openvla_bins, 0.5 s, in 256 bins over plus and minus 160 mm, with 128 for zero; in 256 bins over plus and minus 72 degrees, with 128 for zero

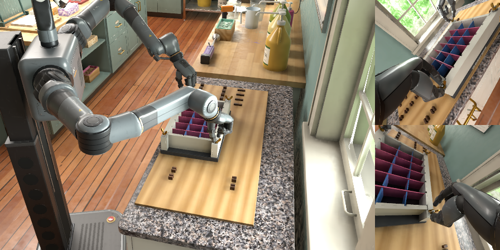R 110 43 1314, -1 83 56, 70 -39 60, 9, tips 17 29 123, 25 64 125, 6 44 75, -13 40 67. L -9 -159 1620, 0 83 56, -79 -33 51, 9, tips 17 -29 124, 25 -64 125, 6 -44 74, -13 -40 66. Base. Camera 874, 0 -84 -55

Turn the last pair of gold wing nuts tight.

128 116 120 128 128 128 22 128 128 128 128 128 128 128 128 128 128 128 128 128 115 120 128 128 128 22 128 128 128 128 128 128 128 128 128 128 128 128 128 128 128
